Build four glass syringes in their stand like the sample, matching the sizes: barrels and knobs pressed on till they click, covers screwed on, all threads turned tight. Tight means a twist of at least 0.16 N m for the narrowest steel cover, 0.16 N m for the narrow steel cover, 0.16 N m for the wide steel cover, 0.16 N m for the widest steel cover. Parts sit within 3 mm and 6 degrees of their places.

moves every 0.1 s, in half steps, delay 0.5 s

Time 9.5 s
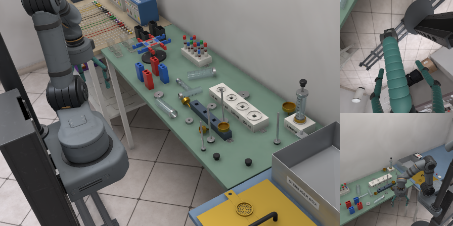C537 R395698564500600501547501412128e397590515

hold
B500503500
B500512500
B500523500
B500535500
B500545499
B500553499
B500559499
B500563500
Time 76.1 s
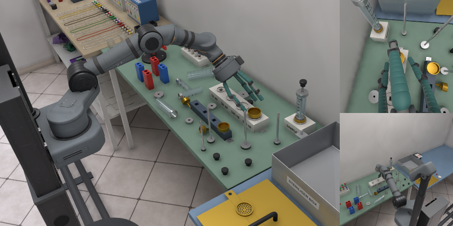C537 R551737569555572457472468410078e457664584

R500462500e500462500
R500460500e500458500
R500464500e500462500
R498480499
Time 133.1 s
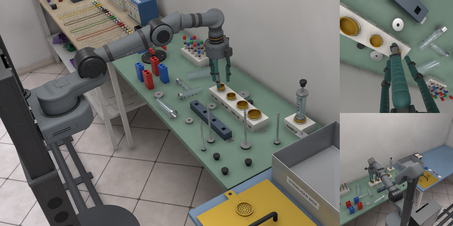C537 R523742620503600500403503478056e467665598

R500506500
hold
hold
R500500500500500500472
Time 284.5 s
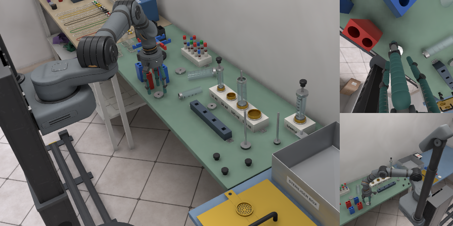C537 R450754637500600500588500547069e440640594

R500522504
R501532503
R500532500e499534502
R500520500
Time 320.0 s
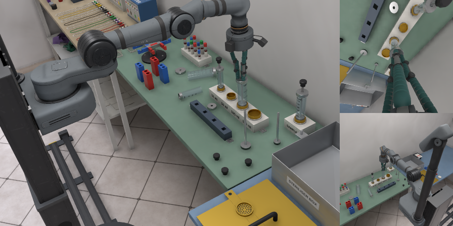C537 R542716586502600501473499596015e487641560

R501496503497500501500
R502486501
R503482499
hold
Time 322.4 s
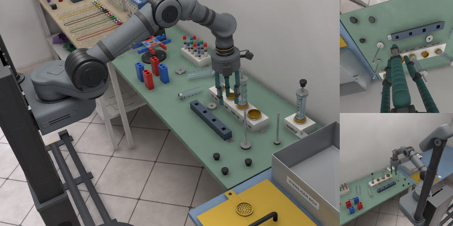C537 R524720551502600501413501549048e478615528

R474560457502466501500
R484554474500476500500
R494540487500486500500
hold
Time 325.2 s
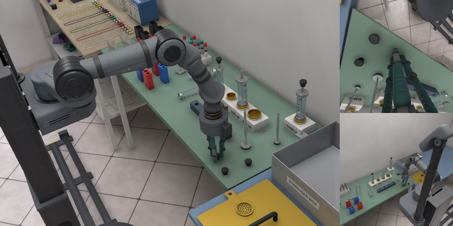C537 R509761522500600500403500477025e479637512

R504470506500492500500
R509442514500482500500
R520430536498462499500
R531434557498444499500
R540434569499436502500
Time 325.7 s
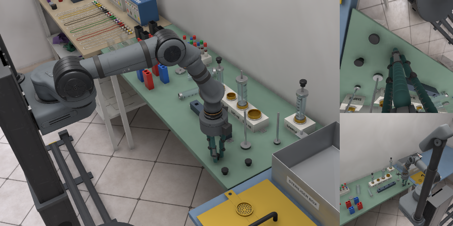C537 R509761522500600500403500477024e479637512

R543432572500432500500
R541432570500432500500
R540430569499432497500
R540432567499432497500
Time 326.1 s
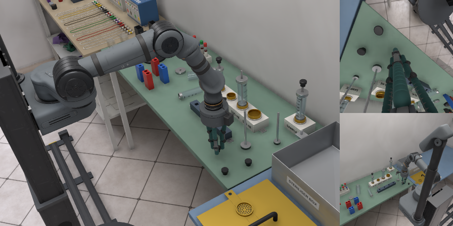C537 R511751526501600500407501463024e478629514

R541432570498432499500
R541432570498432499500e507490543
R541432570499432497500
R540432569499432497500
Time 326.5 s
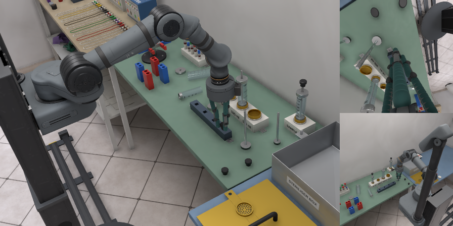C537 R519736541501600500436501423024e479621524

R541434570498432499500
R543438572498432499500
R543444572496436499500
R540454567497442497500
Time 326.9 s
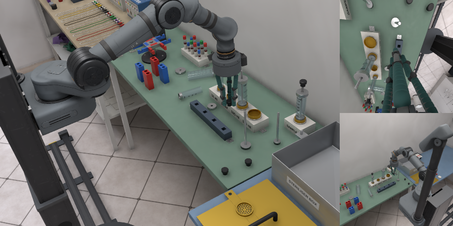C537 R527721557502600500482500402024e480617533

R535470559499450497500
R524502542498464499500
R516528526498476499500
R509526510
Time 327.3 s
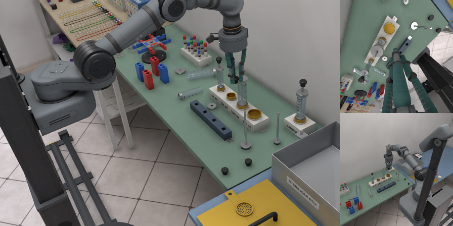C537 R535706572503600501532500405024e483617545

R504510500
R501500496501500498500
hold
hold
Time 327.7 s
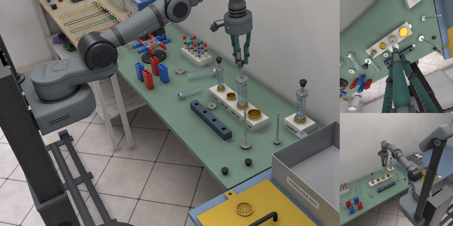C537 R542700585504600501564498423024e486626558

R497504503
R493506502
R496508500
R500510500
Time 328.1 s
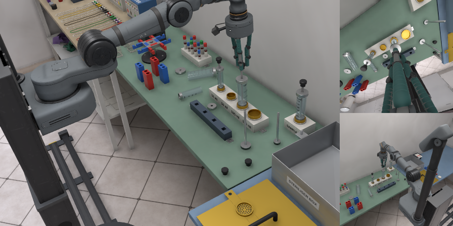C537 R543703586505600500568497427024e486629560

R499516502
R499516502
hold
R500502500
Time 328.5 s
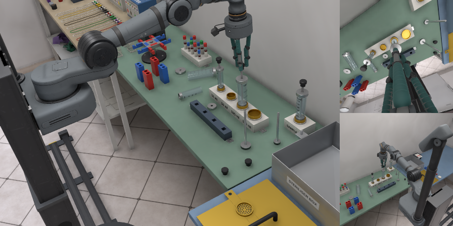C537 R542704586505600500568497427024e486628559

hold
hold
R502508501
R502516501
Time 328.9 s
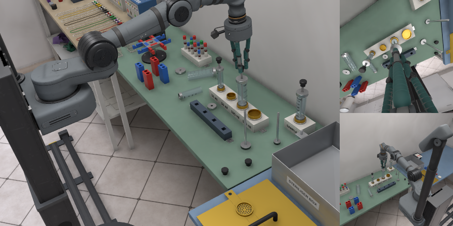C537 R542707586505600500568497427024e486629559

R502520501
R500526500
R502528501
R502532501
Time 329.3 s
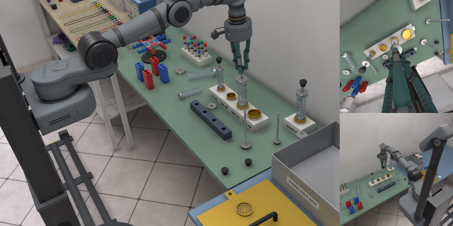C537 R542707587505600501568497427024e486629559

hold
hold
R502532501499500504515
hold
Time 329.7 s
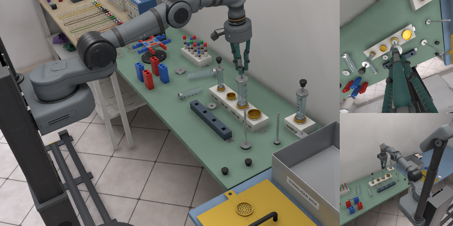C537 R542708586506600501568497426024e486630559

hold
hold
hold
hold
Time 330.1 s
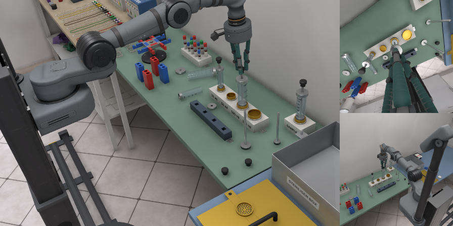C537 R542708586506600501568497426024e486630559

hold
hold
hold
R498498499
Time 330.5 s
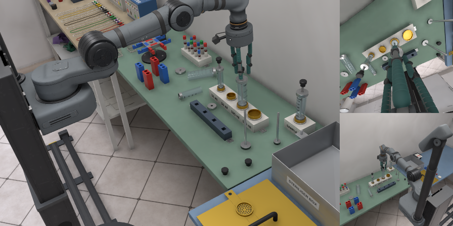C537 R542712586504600500568497426039e487633560

hold
R500496500500500500540
R498468499500500500540
R497440501500502500540
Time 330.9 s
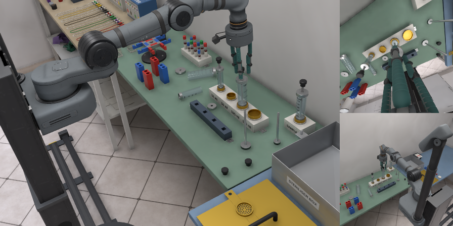C537 R543712587504600500568497427039e487633560

R497436503501520498540
R495454507503542499537
R493472512504556501500
R493486519504562501500e493500506
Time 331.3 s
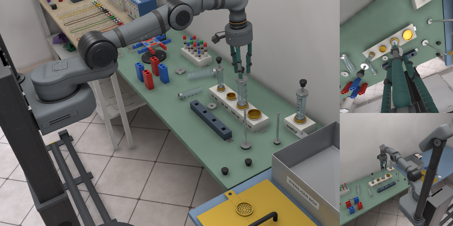C537 R542711587504600500568497427042e487632560

R491492524504566500500e494500504
R491496522504566500500
R491500524506566500500
R492502527506566500500
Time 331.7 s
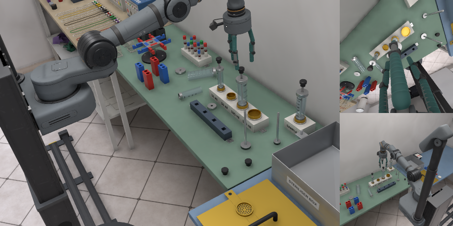C537 R542699588505600501551498414075e485625560

R492502527506566500500
R492502527506566500500
R492504525506566502500e496514511
R492506525506564502500e497518512
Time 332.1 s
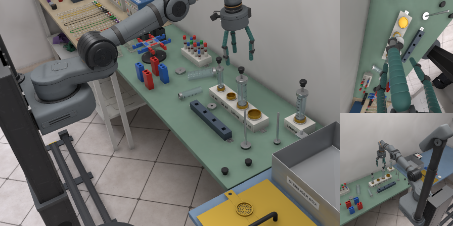C537 R539697593506600503498503400090e484625562

R492506527506564502500e494516510
R492506527506566500500e494514509
R493508523506566500500e498516510
R493508523507566503500e495518507
